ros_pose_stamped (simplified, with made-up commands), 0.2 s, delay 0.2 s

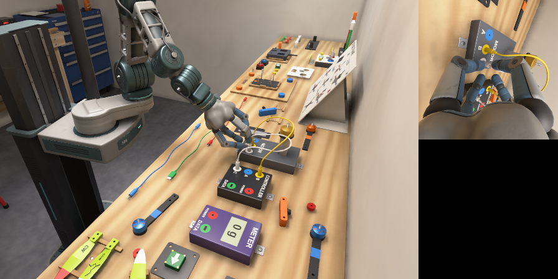R 589 28 84, 67 13 -73, 64 -59 49, 27, tips 0 -23 157, 24 0 158, 0 24 158, -22 0 157. Base. Camera 677 -719 570, -22 81 -55, 96 26 1
pose: {position: {x: 0.5892, y: 0.0282, z: 0.0844}, orientation: {x: 0.819, y: 0.441, z: 0.350, w: 0.111}}
gripper: {position: 0.0271}
thumb: {thumb_x: 0.0000, thumb_y: -0.0225, thumb_z: 0.1571}
index: {index_x: 0.0235, index_y: 0.0000, index_z: 0.1579}
middle: {middle_x: 0.0000, middle_y: 0.0236, middle_z: 0.1578}
ring: {ring_x: -0.0225, ring_y: 0.0000, ring_z: 0.1574}
base: {forward: 0.0000, left: 0.0000, turn_left: 0.000}

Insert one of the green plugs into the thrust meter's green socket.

pose: {position: {x: 0.5453, y: 0.0170, z: 0.1266}, orientation: {x: 0.792, y: 0.525, z: 0.257, w: 0.178}}
gripper: {position: 0.0398}
thumb: {thumb_x: 0.0000, thumb_y: -0.0295, thumb_z: 0.1570}
index: {index_x: 0.0295, index_y: 0.0000, index_z: 0.1573}
middle: {middle_x: 0.0000, middle_y: 0.0292, middle_z: 0.1573}
ring: {ring_x: -0.0294, ring_y: 0.0000, ring_z: 0.1574}
